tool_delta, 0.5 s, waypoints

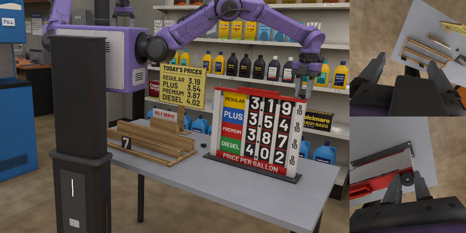R 502 207 1172, 0 100 0, 74 0 -68, 29. L -286 -5 1793, 0 100 0, 93 0 -36, 94. Base. Camera 558, 1 26 97, 100 -4 0

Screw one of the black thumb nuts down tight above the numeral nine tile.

R500500500500500472515 L500500500 B500500500
